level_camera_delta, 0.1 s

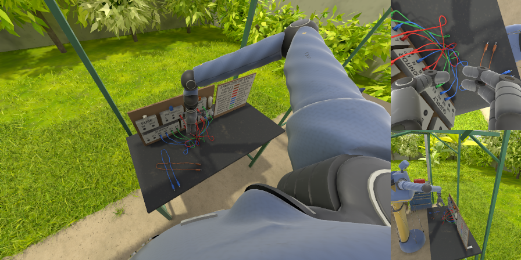R -28 657 583, -2 100 10, -3 10 -99, 24, tips 0 -24 159, 15 23 160, -15 23 160. Base. Head -23 49. Camera 915, 0 76 65, 100 0 0

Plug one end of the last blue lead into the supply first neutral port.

R486526454500459500499t500500500i500500500m500500500
